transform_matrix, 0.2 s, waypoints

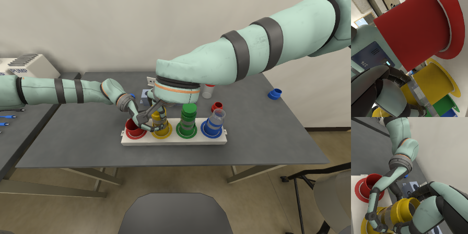R 412 57 141, -1 0 -100, 85 52 -1, 42, tips 12 12 105, 18 66 105, 3 66 105. L 409 57 93, 10 -95 -29, 99 10 0, 41, tips 14 -11 104, 19 -64 105, 3 -64 105. Base. Head 0 43. Camera 173 0 441, 59 0 -81, 0 -100 0
right matrix: -0.524 0.852 -0.012 0.412 0.852 0.524 0.001 0.057 0.007 -0.009 -1.000 0.141; gripper: 0.042; thumb: 0.012 0.012 0.105; index: 0.018 0.066 0.105; middle: 0.003 0.066 0.105
left matrix: -0.031 0.995 0.098 0.409 0.292 0.102 -0.951 0.057 -0.956 -0.001 -0.293 0.093; gripper: 0.041; thumb: 0.014 -0.011 0.104; index: 0.019 -0.064 0.105; middle: 0.003 -0.064 0.105
base: 0.000 0.000 0.000
head: 0.000 0.751

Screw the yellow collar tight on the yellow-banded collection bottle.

right matrix: -0.073 0.997 -0.003 0.413 0.997 0.073 -0.005 0.059 -0.005 -0.003 -1.000 0.141; gripper: 0.028; thumb: 0.015 0.040 0.097; index: 0.017 0.048 0.102; middle: 0.003 0.056 0.103
left matrix: -0.032 0.995 0.098 0.409 0.291 0.104 -0.951 0.057 -0.956 -0.002 -0.292 0.093; gripper: 0.026; thumb: 0.017 -0.044 0.095; index: 0.018 -0.044 0.100; middle: 0.003 -0.053 0.101
